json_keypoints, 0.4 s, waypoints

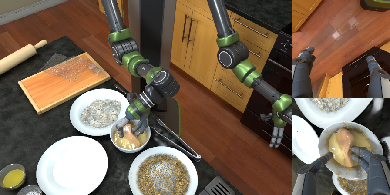R 643 -40 985, 20 -30 -93, -52 77 -36, 44, tips 0 -30 145, 12 32 147, -12 32 147. L 442 594 775, 0 0 -100, -100 0 0, 126, tips 0 75 145, 12 -74 147, -12 -74 147. Camera 1198 56 1809, -66 -4 -75, -7 100 1
{"right": {"points": [618.6, -3.2, 1096.8, 659.4, -64.4, 996.7, 625.9, -14.6, 973.3], "thumb": [0.0, -29.9, 145.4], "index": [11.5, 31.7, 146.6], "middle": [-11.5, 31.7, 146.8]}, "left": {"points": [442.7, 593.9, 895.4, 369.4, 593.7, 775.6, 515.5, 593.7, 775.3], "thumb": [0.0, 75.2, 145.4], "index": [11.5, -74.1, 146.5], "middle": [-11.5, -74.1, 146.5]}}

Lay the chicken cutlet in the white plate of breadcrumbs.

{"right": {"points": [616.2, -1.3, 1099.4, 660.2, -66.7, 1005.1, 634.2, -28.0, 980.8], "thumb": [0.0, -20.5, 143.7], "index": [11.5, 24.5, 145.7], "middle": [-11.5, 24.5, 145.8]}, "left": {"points": [442.4, 593.3, 895.4, 369.3, 593.3, 775.4, 515.4, 593.3, 775.3]}}
